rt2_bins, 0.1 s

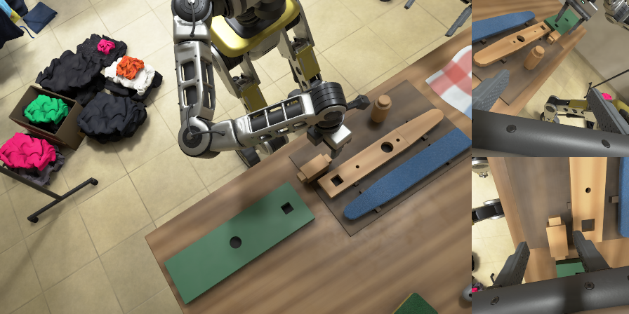R 430 -135 122, 0 2 -100, 100 4 0, 62. L 360 242 214, 17 -87 -46, -87 -35 35, 110. Base. Camera 705 -429 998, -40 11 -91, 57 81 -16

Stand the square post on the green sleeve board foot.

0 129 127 128 115 128 126 121 128 128 128 128 128 128 0 128 128 128
